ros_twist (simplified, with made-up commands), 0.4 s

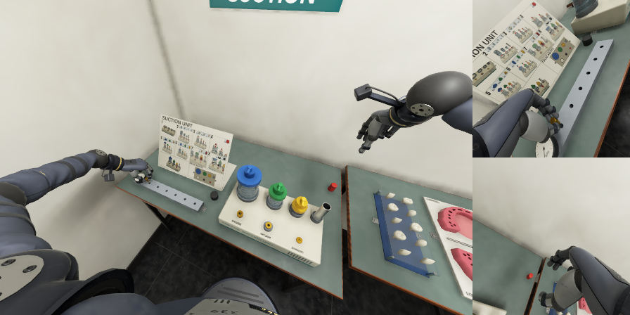R 560 -299 1151, 0 0 -100, 94 -34 0, 52, tips 15 13 124, 24 80 126, 7 80 125, -10 40 66, -21 39 60. L 496 540 831, 0 0 -100, -73 68 1, 6, tips 15 -35 125, 24 -55 126, 6 -56 125, -10 -40 60, -21 -40 54. Base. Camera 129 15 1472, 67 13 -73, 19 -98 0

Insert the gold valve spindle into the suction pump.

right_twist: {linear: {x: 0.000, y: 0.000, z: 0.000}, angular: {x: 0.00, y: 0.00, z: 0.00}}
right_gripper: {position: 0.052}
right_thumb: {thumb_x: 0.000, thumb_y: 0.000, thumb_z: 0.000}
right_index: {index_x: 0.000, index_y: 0.000, index_z: 0.000}
right_middle: {middle_x: 0.000, middle_y: 0.000, middle_z: 0.000}
right_ring: {ring_x: 0.000, ring_y: 0.000, ring_z: 0.000}
right_little: {little_x: 0.000, little_y: 0.000, little_z: 0.000}
left_twist: {linear: {x: -0.033, y: -0.163, z: 0.087}, angular: {x: 0.00, y: 0.00, z: 0.00}}
left_gripper: {position: 0.000}
left_thumb: {thumb_x: 0.000, thumb_y: 0.000, thumb_z: 0.000}
left_index: {index_x: 0.000, index_y: 0.003, index_z: -0.002}
left_middle: {middle_x: 0.000, middle_y: 0.000, middle_z: 0.000}
left_ring: {ring_x: -0.002, ring_y: -0.003, ring_z: -0.005}
left_little: {little_x: 0.000, little_y: -0.001, little_z: -0.003}
cmd_vel: {linear: {x: 0.000, y: 0.000}, angular: {z: 0.000}}
